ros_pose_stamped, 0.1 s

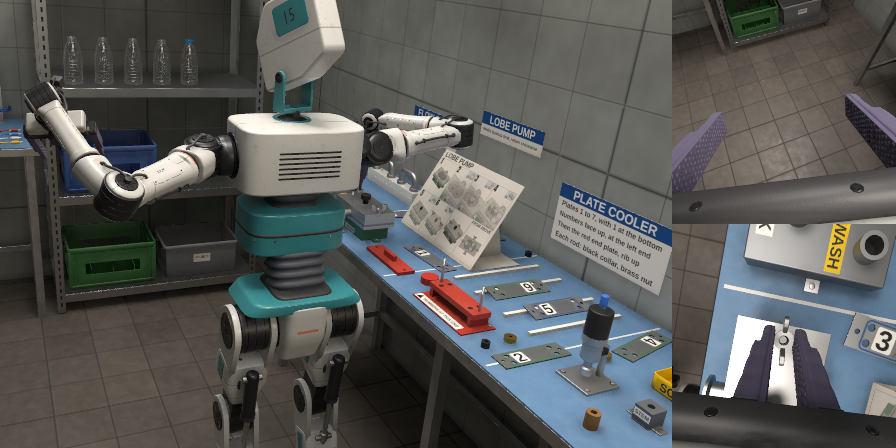R 412 -392 131, 27 2 -96, 6 -100 0, 20. L 250 523 334, 70 -27 -66, -27 -96 10, 128. Base. Camera -1520 669 833, 83 -43 -36, -43 -90 9
right_pose: {position: {x: 0.4121, y: -0.3923, z: 0.1311}, orientation: {x: -0.990, y: -0.029, z: -0.137, w: 0.005}}
right_gripper: {position: 0.0199}
left_pose: {position: {x: 0.2497, y: 0.5231, z: 0.3336}, orientation: {x: 0.906, y: -0.104, z: 0.397, w: 0.103}}
left_gripper: {position: 0.1280}
base: {forward: 0.0000, left: 0.0000, turn_left: 0.000}

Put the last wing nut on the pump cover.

right_pose: {position: {x: 0.4123, y: -0.3923, z: 0.1273}, orientation: {x: -0.990, y: -0.029, z: -0.138, w: 0.006}}
right_gripper: {position: 0.0013}
left_pose: {position: {x: 0.2497, y: 0.5229, z: 0.3337}, orientation: {x: 0.906, y: -0.104, z: 0.397, w: 0.103}}
